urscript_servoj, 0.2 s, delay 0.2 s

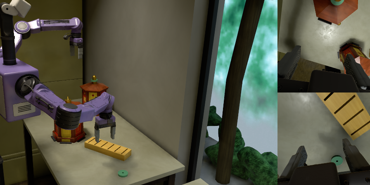R joints 138 95 31 126 -69 -99 -16, 376 -378 140, 0 1 -100, 98 -18 0, 78. L joints 140 26 40 65 -5 -113 57, 580 259 437, 0 0 -100, 0 -100 0, 94. Torso joints 803. Base. Camera -452 -1529 885, 64 70 -32, 75 -66 5
servoj([2.4016, 1.6591, 0.5459, 2.1907, -1.1993, -1.7330, -0.2813]) # right
rq_move(45) # right
servoj([2.4433, 0.4493, 0.6970, 1.1322, -0.0815, -1.9705, 0.9928]) # left
rq_move(0) # left
set_torso([0.803])
set_base([0.000, 0.000, 0.0000])

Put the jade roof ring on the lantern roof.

servoj([2.3811, 1.8066, 0.5099, 1.9201, -1.3253, -1.6545, -0.6686]) # right
servoj([2.4433, 0.4491, 0.6968, 1.1323, -0.0823, -1.9700, 0.9926]) # left
set_base([0.000, 0.000, -0.0002])
